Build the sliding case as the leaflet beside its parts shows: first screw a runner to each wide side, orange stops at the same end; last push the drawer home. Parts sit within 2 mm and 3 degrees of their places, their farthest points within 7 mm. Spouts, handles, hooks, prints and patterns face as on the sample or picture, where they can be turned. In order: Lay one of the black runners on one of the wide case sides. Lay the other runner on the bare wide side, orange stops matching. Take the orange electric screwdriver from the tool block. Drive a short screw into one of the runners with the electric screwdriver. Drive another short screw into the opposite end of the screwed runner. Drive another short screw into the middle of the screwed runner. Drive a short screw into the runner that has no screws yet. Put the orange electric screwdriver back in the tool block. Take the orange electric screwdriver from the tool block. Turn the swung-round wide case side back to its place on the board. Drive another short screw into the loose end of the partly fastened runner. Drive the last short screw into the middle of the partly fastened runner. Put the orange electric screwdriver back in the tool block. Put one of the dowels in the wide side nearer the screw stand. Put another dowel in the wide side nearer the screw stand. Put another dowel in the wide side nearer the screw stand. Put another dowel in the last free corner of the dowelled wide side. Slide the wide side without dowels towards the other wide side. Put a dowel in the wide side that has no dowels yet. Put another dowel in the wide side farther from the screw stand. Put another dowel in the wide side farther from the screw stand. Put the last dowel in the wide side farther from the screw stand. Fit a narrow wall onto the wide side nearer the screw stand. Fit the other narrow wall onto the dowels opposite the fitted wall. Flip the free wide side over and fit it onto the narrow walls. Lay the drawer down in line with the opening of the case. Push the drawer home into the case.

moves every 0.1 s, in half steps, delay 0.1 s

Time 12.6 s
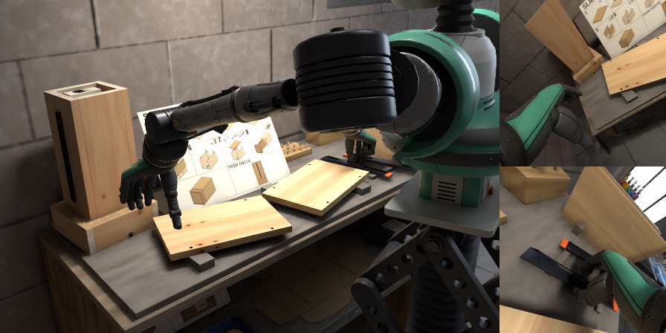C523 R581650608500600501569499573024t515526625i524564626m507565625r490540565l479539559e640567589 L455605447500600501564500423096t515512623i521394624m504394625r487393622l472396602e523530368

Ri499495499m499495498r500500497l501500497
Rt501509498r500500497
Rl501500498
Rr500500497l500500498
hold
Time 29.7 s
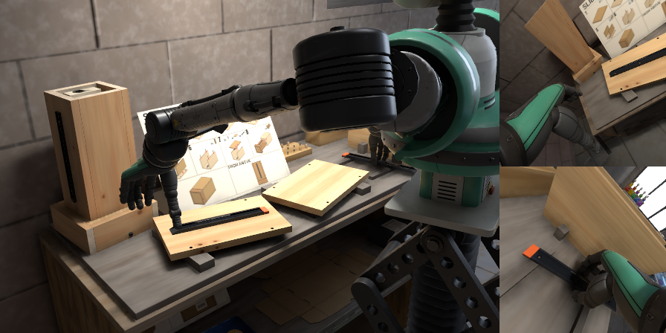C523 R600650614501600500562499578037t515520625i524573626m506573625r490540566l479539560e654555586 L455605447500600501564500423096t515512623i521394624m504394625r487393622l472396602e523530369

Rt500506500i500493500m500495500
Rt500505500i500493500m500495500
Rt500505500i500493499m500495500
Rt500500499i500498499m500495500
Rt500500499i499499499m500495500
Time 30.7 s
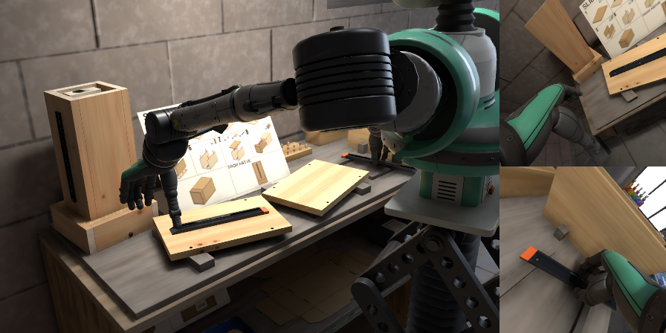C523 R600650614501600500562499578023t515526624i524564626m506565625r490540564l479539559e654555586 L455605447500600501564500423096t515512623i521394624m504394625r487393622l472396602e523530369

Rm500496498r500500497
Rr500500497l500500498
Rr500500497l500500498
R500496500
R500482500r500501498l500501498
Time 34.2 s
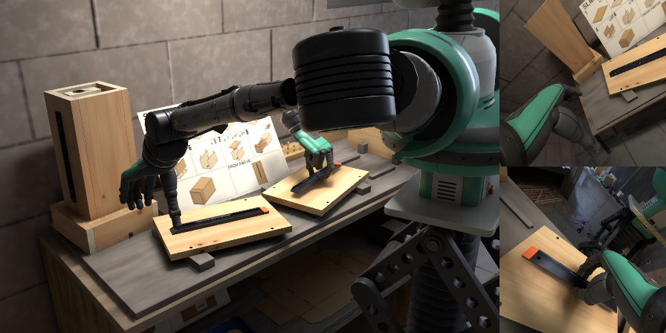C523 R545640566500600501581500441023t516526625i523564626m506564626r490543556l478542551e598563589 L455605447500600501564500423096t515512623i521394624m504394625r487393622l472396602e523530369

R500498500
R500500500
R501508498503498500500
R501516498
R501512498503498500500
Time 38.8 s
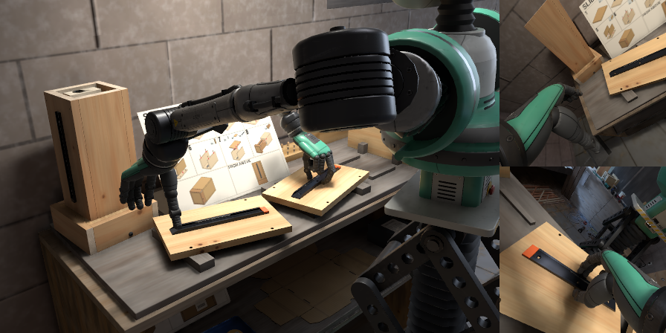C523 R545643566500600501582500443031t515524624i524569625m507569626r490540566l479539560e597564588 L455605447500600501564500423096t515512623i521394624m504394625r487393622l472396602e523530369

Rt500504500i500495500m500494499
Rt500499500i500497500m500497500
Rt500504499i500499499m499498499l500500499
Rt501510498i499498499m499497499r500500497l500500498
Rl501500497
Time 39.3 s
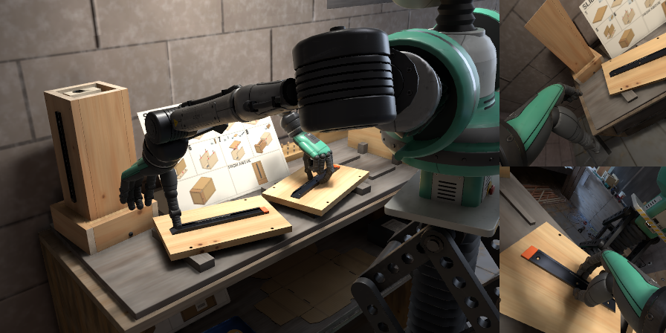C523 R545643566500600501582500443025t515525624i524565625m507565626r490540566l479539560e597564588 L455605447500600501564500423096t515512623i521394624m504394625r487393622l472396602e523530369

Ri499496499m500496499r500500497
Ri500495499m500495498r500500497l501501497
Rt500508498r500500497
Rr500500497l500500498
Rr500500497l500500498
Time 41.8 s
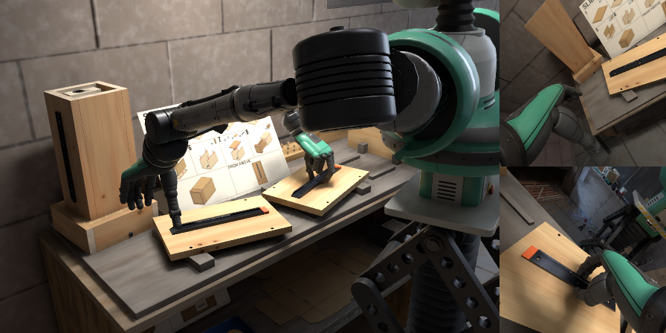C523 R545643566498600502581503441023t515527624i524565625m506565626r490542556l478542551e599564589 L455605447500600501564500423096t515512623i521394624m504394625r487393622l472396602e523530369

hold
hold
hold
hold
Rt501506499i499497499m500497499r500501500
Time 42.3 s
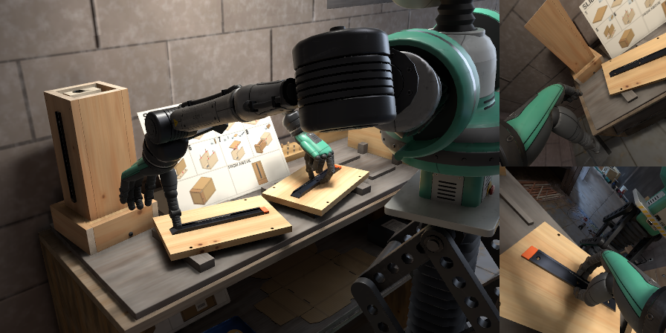C523 R545642566497600503580504441023t515527624i524565625m506565626r490542556l478542551e599563589 L455605447500600501564500423096t515512623i521394624m504394625r487393622l472396602e523530369

Rt500501500i500499500m500499500r500501500
Rt500499500i500501500m500501500r500499500
Rt500499500i500502500m500502500r500499500
Rt500498500i500503500m500503500
Rt500497500i500503500m500503500
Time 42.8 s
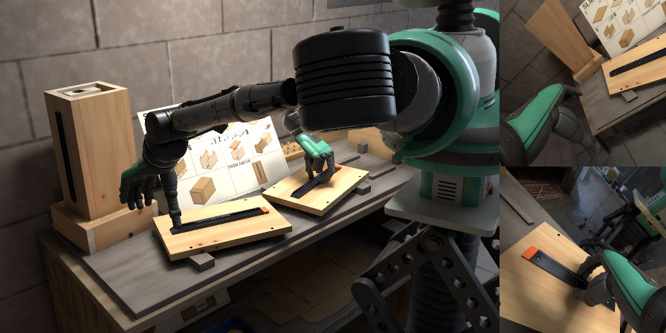C523 R545642566497600503580504441026t515525624i524566625m506566626r490542556l478542551e599563589 L455605447500600501564500423096t515512623i521394624m504394625r487393622l472396602e523530369

Ri500504500m500505500r500500501l500499501
Rm500503500r500498503
Rr500499506l501498505
Rr500499504l500499503
Rr500500503l501499506
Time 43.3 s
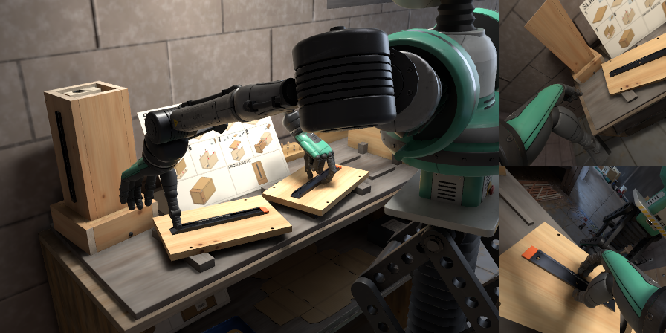C523 R545642566497600503580504441033t515523624i524571625m507571626r490540560l478540554e599563589 L455605447500600501564500423096t515512623i521394624m504394625r487393622l472396602e523530369

Rr500500502
Rr500500502l501499504
Rr500500502
Rr500500502
R500500500r500500502
R499502502497498498500
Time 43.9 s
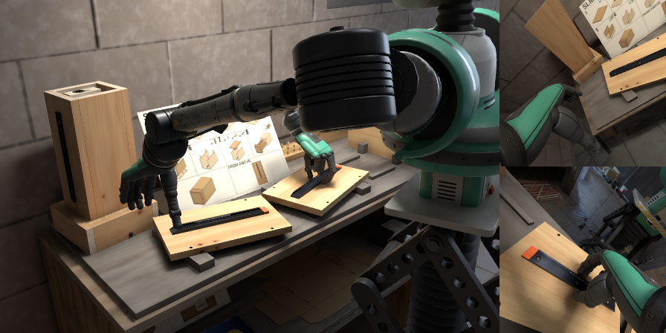C523 R545642566497600503580504441033t515523624i524571625m507571626r490540565l479539559e599563589 L455605447500600501564500423096t515512623i521394624m504394625r487393622l472396602e523530369

R496502502495498494500
hold
R497500500498500499500
hold
hold
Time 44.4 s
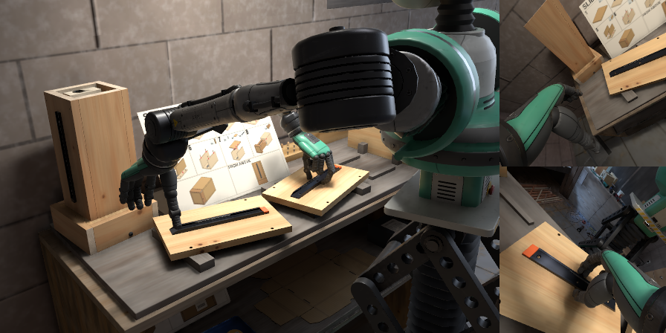C523 R544643566500600500581500441033t515523624i524571625m507571626r490540566l479539559e597564588 L455605447500600501564500423096t515512623i521394624m504394625r487393622l472396602e523530369

Rt500504500i500496500m500495500
Rt500505500i500495500m500494500
Rt500505500i500495500m500494499
Rt500505500i500495500m500494499
Rt500500499i500495500m500499500
Rt501505499i500499499m500498499
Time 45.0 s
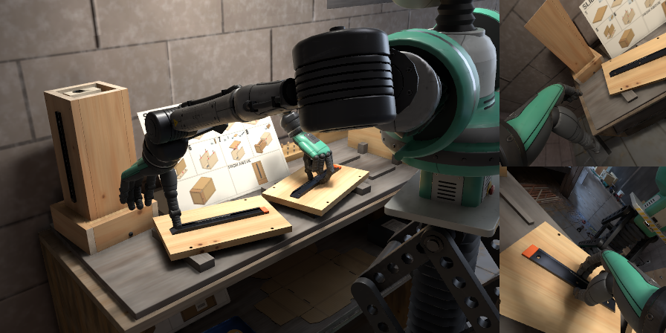C523 R544643566500600500581500441025t515526625i524566625m507566626r490540566l479539559e597564588 L455605447500600501564500423096t515512623i521394624m504394625r487393622l472396602e523530369

Rt501510498i499498499m499496499r500501498l500500498
Rt501511498m499496498r500500497
Ri499496499m500495498l501500497
Rr500500497
Ri500495499r500500497l501501497
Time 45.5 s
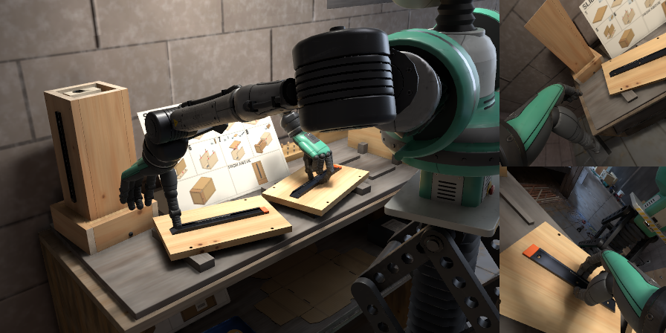C523 R545643566500600500581500441023t515527624i524566625m506565626r490540563l479539558e597564588 L455605447500600501564500423096t515512623i521394624m504394625r487393622l472396602e523530369

hold
Rr500500497l500500498
Rl500500498
R501498498r499501497l500500498
R501498498500498500500
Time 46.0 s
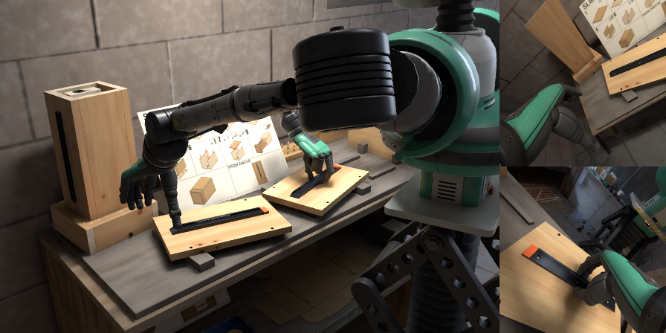C523 R545643566500600500581500441023t515527624i524565625m507565625r491540559l479539554e597564588 L455605447500600501564500423096t515512623i521394624m504394625r487393622l472396602e523530369

hold
Rr500501499l500501499
hold
hold
Rr500501499l500501499
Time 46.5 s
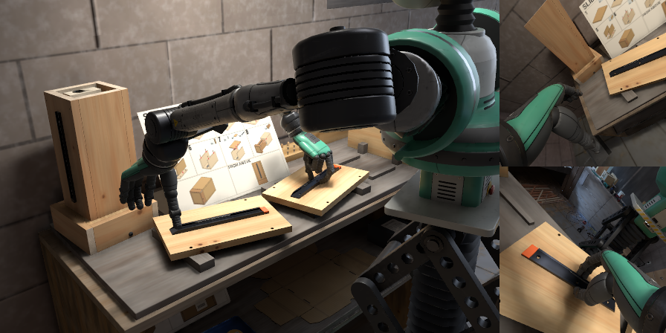C523 R545643566500600500581500442023t515527624i524565625m507565625r490541557l479540552e597564588 L455605447500600501564500423096t515512623i521394624m504394625r487393622l472396602e523530369

hold
R501498498500500503500
R502498497502500504500
hold
R503498500502500501500
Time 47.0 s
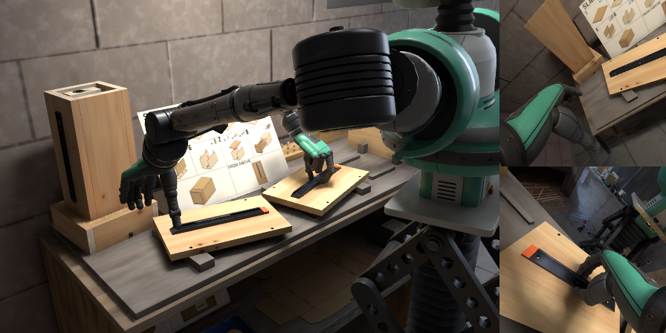C523 R545643566498600501581502442023t515527625i524565625m507565625r490542556l478541551e598564588 L455605447500600501564500423096t515512623i521394624m504394625r487393622l472396602e523530369

R500500500
R500500500
hold
hold
hold
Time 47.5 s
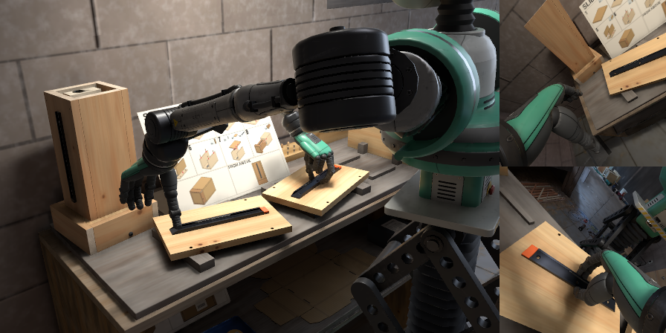C523 R545643566498600502581503442023t515527625i524565625m507565625r490542556l478541551e599564589 L455605447500600501564500423096t515512623i521394624m504394625r487393622l472396602e523530369

Rt500506498i499497499m500497499
Rt500501500i500499500m500499500
Rt500499500i500501500m500501500
Rt500499500i500502500m500502500
Rt500499500i500503500m500502500
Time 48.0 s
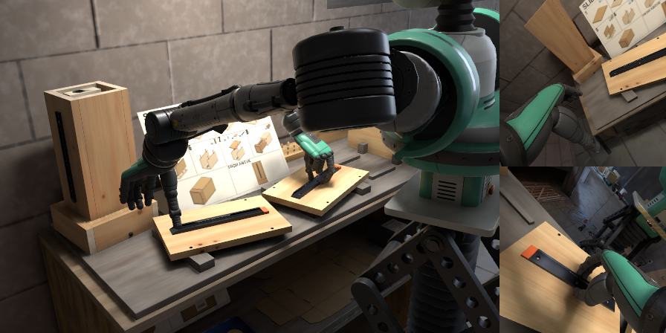C523 R545643566498600502581503442026t515525625i524566626m507566626r490542556l478541551e599564589 L455605447500600501564500423096t515512623i521394624m504394625r487393622l472396602e523530369

Rt500498500i500503500m500503500
Rt500497500i500504500m500504500
Rr500498503l501498503
Rr500498506l501498505
Rl500499504
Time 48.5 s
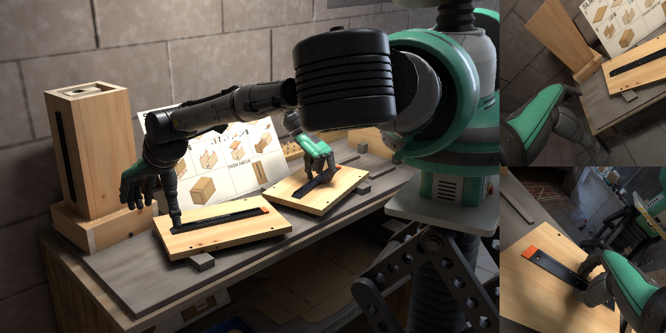C523 R545643566498600502581503442033t515523625i524571625m507571626r490541558l479540552e599564589 L455605447500600501564500423096t515512623i521394624m504394625r487393622l472396602e523530369

Rm499500500l500500502
Rr500500502l500500502
Rr500500502
Rr500500502l500500502
Rr500500502l500500502
R500494500r500500502
R500480500r500500502
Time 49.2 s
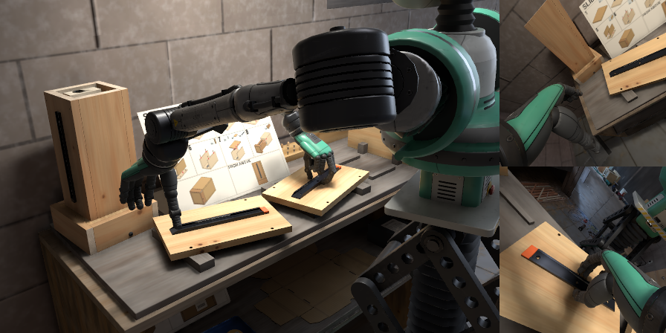C523 R545643566498600502581503442034t515522625i524571625m506571626r490540564l478539558e599564589 L455605447500600501564500423096t515512623i521394624m504394625r487393622l472396602e523530369

R500462500l501500501
R500444500
R500434500
R500436500
R500448500
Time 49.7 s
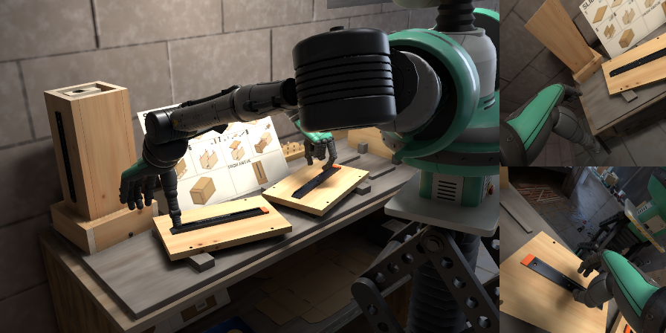C523 R545630566498600502581503442034t515522625i524571625m506571626r490540566l479539559e601559590 L455605447500600501564500423096t515512623i521394624m504394625r487393622l472396602e523530369

R502472501
hold
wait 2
R500500497499500502500
R498502493495500504500
R495506484488502506500e500502500
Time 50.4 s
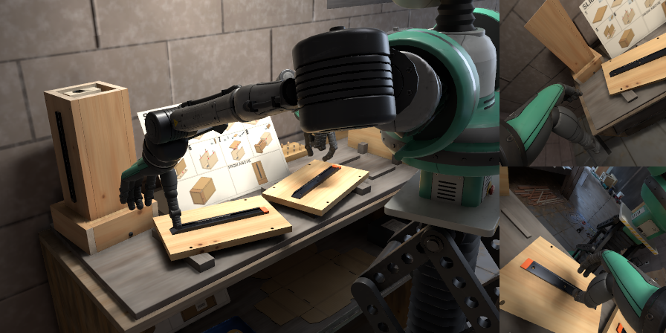C523 R545625566497600501581503442034t515522625i524571625m506571626r490540566l479539559e602557591 L455605447500600501564500423096t515512623i521394624m504394625r487393622l472396602e523530369

R491508473480504510500e504502501
R484508462472506514500e509506502
R478508453465508519500e512512501
R470506447462512523500e516516502
R464500442458516528500e519518502
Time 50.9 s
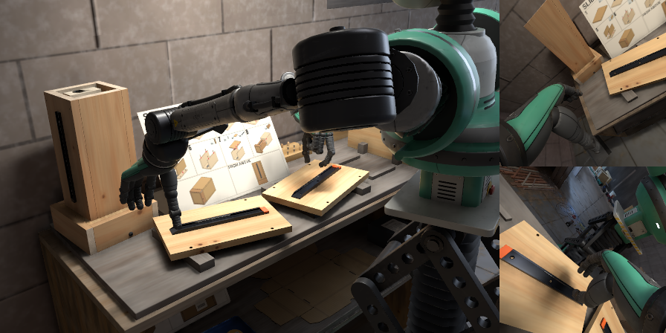C523 R541627557487598482579499438034t515522625i524571625m506571626r490540566l479539559e603559591 L455605447500600501564500423096t515512623i521394624m504394625r487393622l472396602e523530369

R456494443453522532500e523518503
R445486447449528536500e526520502
R435480457451536540500e529524502
R425472472453546542500e533526500
R420468496458554541500e536524500
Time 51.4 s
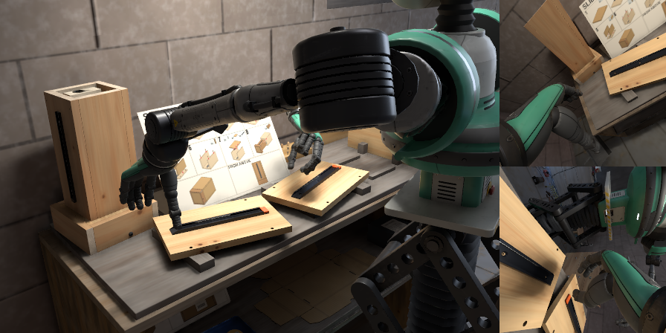C523 R529625543458578454567493426034t515522625i524571625m506571626r490540566l479539559e609564591 L455605447500600501564500423096t515512623i521394624m504394625r487393622l472396602e523530369

R415470525464564540500e538524499
R417478555470572535500e540528498
R423488582475580526500e541526496
R438500603479586514500e545526494
R454508608477588500500e545528492
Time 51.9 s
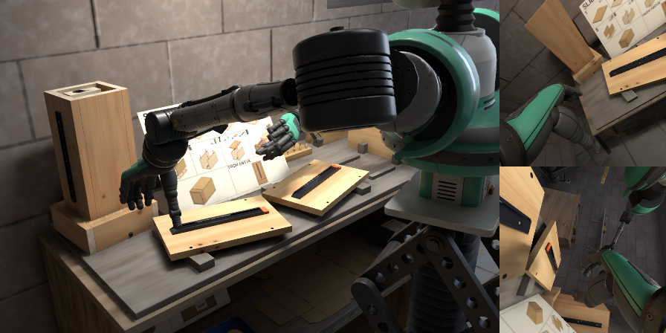C523 R504617551412541476518480404034t515522625i524571625m506571626r490540566l479539559e618570591 L455605447500600501564500423096t515512623i521394624m504394625r487393622l472396602e523530369

R471508599467586487500
R488502584453580479500
R502498572446574476500
R512488570447568474500
R518476572453562479500
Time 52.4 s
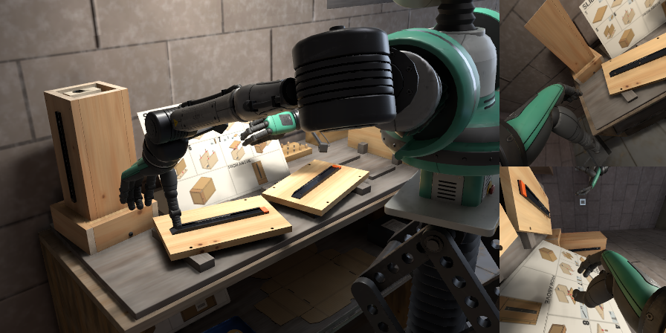C523 R497618577419554525447455428034t515522625i524571625m506571626r490540566l479539559e628577588 L455605447500600501564500423096t515512623i521394624m504394625r487393622l472396602e523530369

R524462577461556482500
R531458577467550484500e529522485
R541454575468546485500e527520485
R553462566469544484500e528520484
R562462561469542484500e528512486
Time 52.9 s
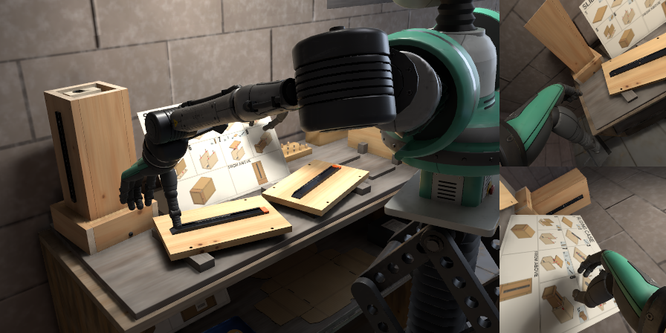C523 R506611596446577535416449480034t515522625i524571625m506571626r490540566l479539559e636583584 L455605447500600501564500423096t515512623i521394624m504394625r487393622l472396602e523530369

R569466551471538482500e525510487
R575470543471534482500e525510487
R577474534473532482500e525508487
R579476528475530483500e525506487
R580476521476526482500e524502488
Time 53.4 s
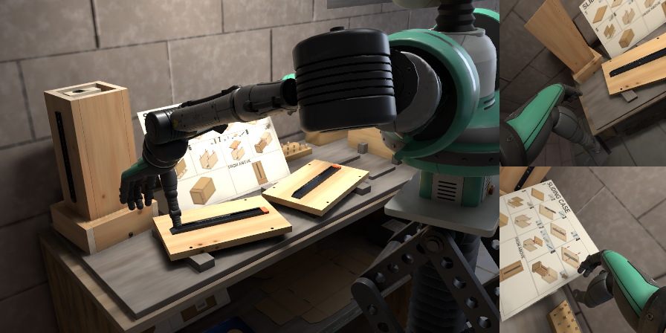C523 R525603609469591526410463522034t515522625i524571625m506571626r490540566l479539559e644585581 L455605447500600501564500423096t515512623i521394624m504394625r487393622l472396602e523530369

R579478513478522483500e523502490
R576480506481520482500e522500492
R573482504482520484500e520500490
R567480501484516485500e517498491
R561484499485514486500e516496492
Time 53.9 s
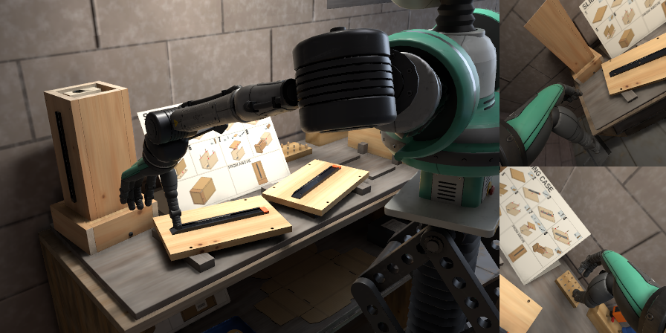C523 R546598611487598513413482546034t515522625i524571625m506571626r490540566l479539559e650586578 L455605447500600501564500423096t515512623i521394624m504394625r487393622l472396602e523530369

R554486496487512487500e516496495
R548488494490510490500e514496495
R539488495492508491500e511498496
R531490496493506492500
R522494497495504494500
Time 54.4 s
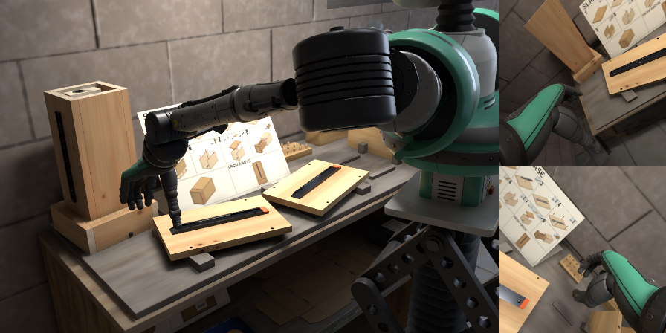C523 R560594610497600503417496555034t515522625i524571625m506571626r490540566l479539559e654585576 L455605447500600501564500423096t515512623i521394624m504394625r487393622l472396602e523530369

R515498497
R508498499500502497500
hold
hold
hold
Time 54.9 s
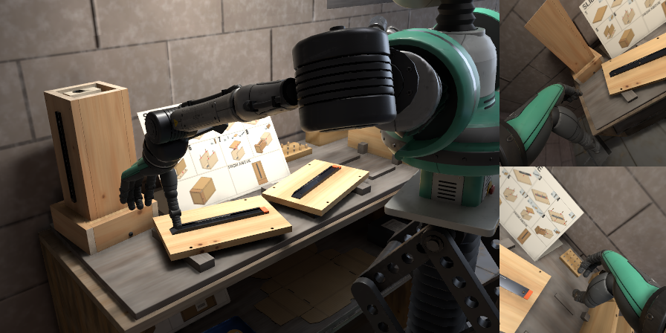C523 R563593609500600501418500558034t515522625i524571625m506571626r490540566l479539559e655585575 L455605447500600501564500423096t515512623i521394624m504394625r487393622l472396602e523530369

hold
Rt500496501i500506501m500503500r500500502
Rt500485501i499518502m500512501r499499515l501497507
Rt500474500i498525501m499522502r497515543l500501528
Rt500471498i497523499m498529500r496547552l496527546
Rt501479497i498517496m498523498r498560537l492562536
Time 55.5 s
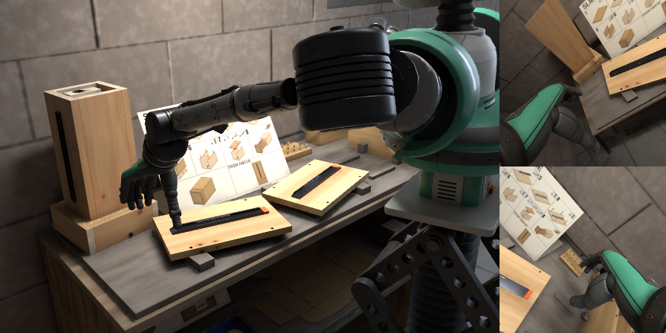C523 R563593609500600501418500558072t515503626i523593627m506588628r489544598l480536579e655585575 L455605447500600501564500423096t515512623i521394624m504394625r487393622l472396602e523530369

Rm499514498r500551513l491560514
Rr501522500l497534497
Rt500499500i500502500r500511499l500512495
Rr500505499
hold
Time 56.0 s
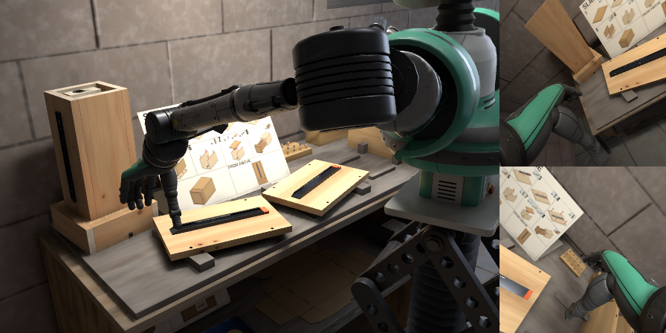C523 R563593609500600501418500558096t515487623i521606624m504606626r487605622l472601604e655585575 L455605447500600501564500423096t515512623i521394624m504394625r487393622l472396602e523530369

R499498504t500503501i500492501m500497500r500497500
R499500524500502500500t500508501i500488501m500491499r500491500l500496502
R499500547502506501500t500511501i500488500m500489499r500488500l500494503
R499500573500508503500t500512500i500488500m500488500r500489500
R499500590500510503500t500512500i500494500m500487500r500489500l500495503
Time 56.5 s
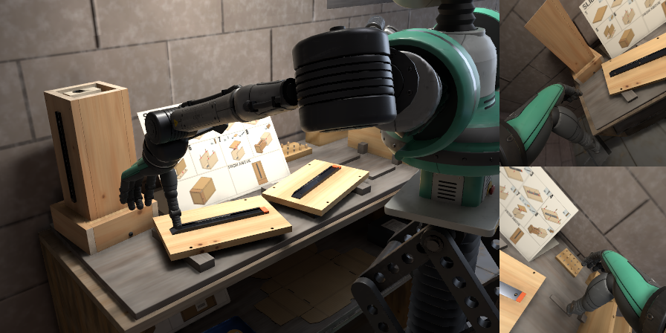C523 R563593616500600501420499560082t515497624i521592625m504597625r488596622l472598606e654584576 L455605447500600501564500423096t515512623i521394624m504394625r487393622l472396602e523530369

R498502600503510502500t500505500i500494500m500494500r500496500l500493503
R499502603503512502500t500506500m500495500r500496500l501492503
R499500606503512502500t500506500i500497500m500500501r500497500
R498498607503512502500t500515500i500494500m500497500
R498500607505512504500t500503500i500498500m500499500
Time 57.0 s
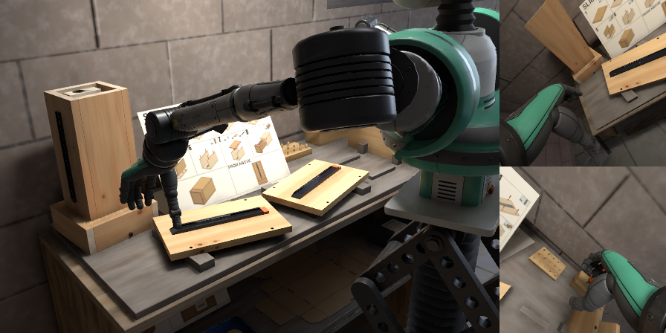C523 R563594640499600502425498566063t515508624i521585625m504587625r488588622l473588610e649578582 L455605447500600501564500423096t515512623i521394624m504394625r487393622l472396602e523530369

R498502604505512504500t500497500i500502500
R497502599503512502500
R497500592503510502500
R497500579503508502500
R498500564504508501500
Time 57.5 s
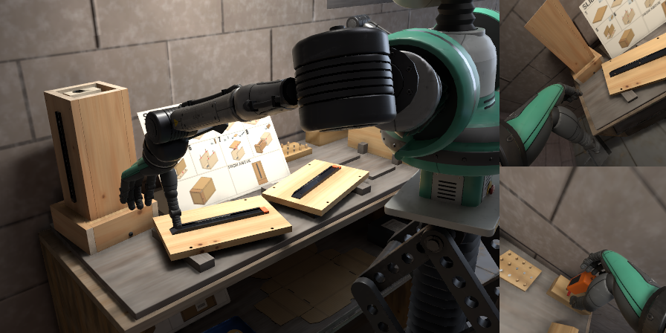C523 R563594668497600504433495574062t515509624i521585625m504586625r488586622l473587610e634575588 L455605448500600501564500423096t515512623i521394624m504394625r487393622l472396602e523530369

R499500550504506501500
R499498537
R498498522502502501500
hold
hold
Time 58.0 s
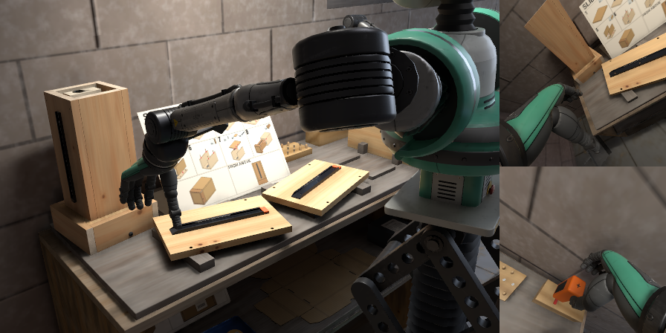C523 R563594678496600505435494576062t515509624i521585625m504586625r488586622l473587610e624572590 L455605447500600501564500423096t515512623i521394624m504394625r487393622l472396602e523530369

hold
hold
R500504500
R500520500
R500542500
R500562500
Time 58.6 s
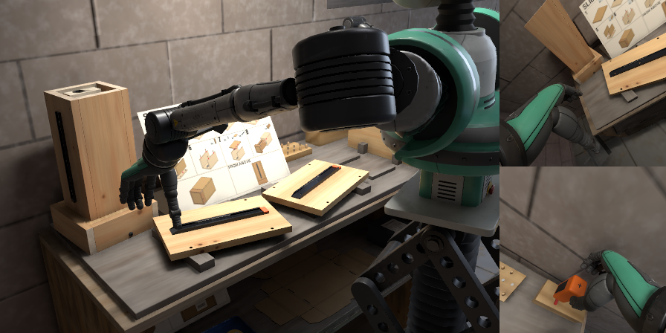C523 R562597678496600505436493576062t515509624i521585625m504586625r488586622l473587610e624572590 L455605447500600501564500423096t515512623i521394624m504394625r487393622l472396602e523530369

R500570500
R500568500501500498500
R500562500
R500550500
R500536500
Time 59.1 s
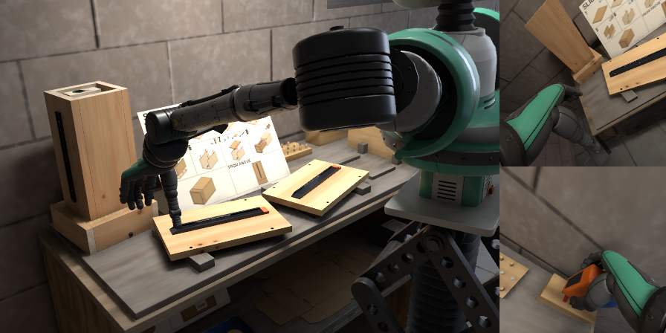C523 R563614678497600506436494576062t515509624i521585625m504586625r488586622l473587610e625578588 L455605448500600501564500423096t515512623i521394624m504394625r487393622l472396602e523530369

R500518500
hold
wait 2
Rt500505500i500494500m500495500r500495500l499499499
Rl499499499
Rt500505500m500495500r500495500l499499499
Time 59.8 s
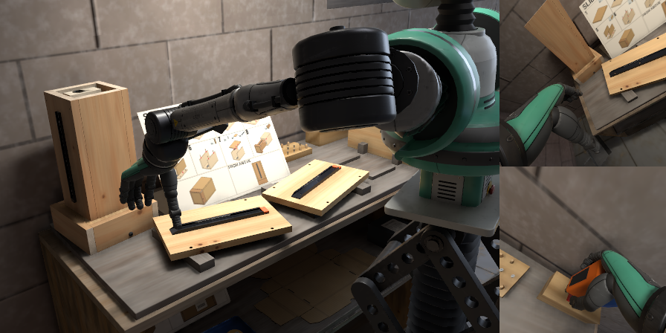C523 R563618678497600506436494576060t515510624i521584625m504585625r488585622l473586610e625580587 L455605447500600501564500423096t515512623i521394624m504394625r487393622l472396602e523530369

Rt500504500i500495500m500495500r500495500l500502499
Rt500504500i500495500m500495500r500495500l499503498
Rt500504500i500495500m500495500r500495500l499505498
Rt500504500i500495500m500495500r500495500l499508498
Rt500504500i500495500m500495500r500494500
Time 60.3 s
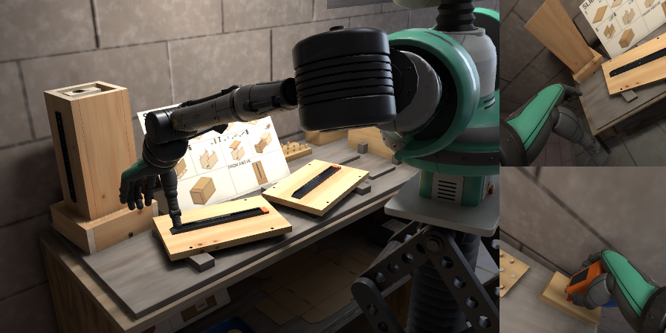C523 R563618678497600506436494576044t515517624i521575625m504576625r488577622l473583611e625580587 L455605447500600501564500423096t515512623i521394624m504394625r487393622l472396602e523530369

Rt500499500i500501500m500495500r500494500
Rm500495500r500494500
Rt500504500i500498500m500499500r500499500
Rt500513498i500493499m500499499r500498499
Rt501520496i500489498m500498498r500497499
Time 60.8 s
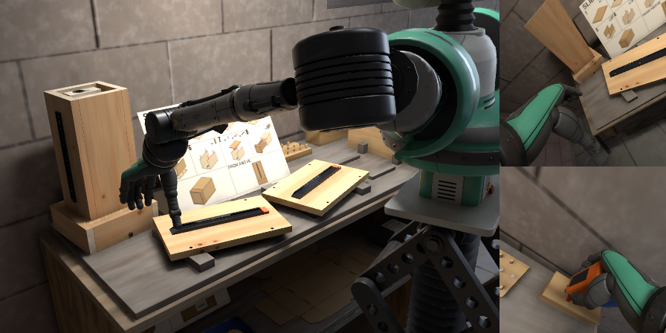C523 R562618678497600506436493576041t516516625i521574625m504571626r487571622l472590609e625580587 L455605448500600501564500423096t515512623i521394624m504394625r487393622l472396602e523530369

Rt501520495m500496498l500499500
Ri499490498m500494499
Rt500519496
Rm500495499l500499500
Rl500498501
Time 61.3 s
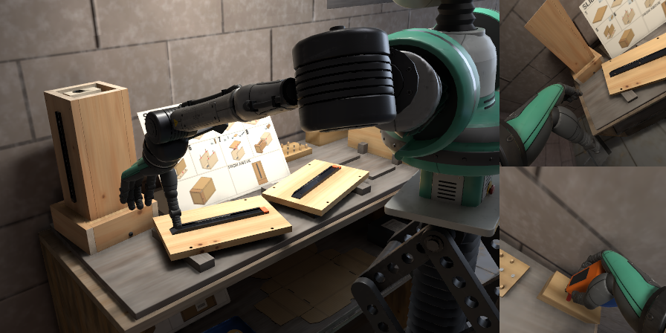C523 R563618678497600506436494576037t516519624i521571625m504571625r487571622l472589609e625580587 L455605447500600501564500423096t515512623i521394624m504394625r487393622l472396602e523530369

hold
R500494500
R500486500l500501500
R500468500
R501450498
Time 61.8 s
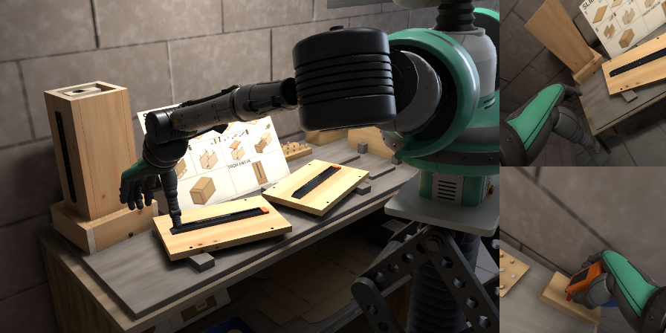C523 R563617678497600506436494576037t516519624i521571625m504571625r487571622l472588610e625580587 L455605448500600501564500423096t515512623i521394624m504394625r487393622l472396602e523530369

R501436498
R500432500
R500436500
R500446500
R495460491
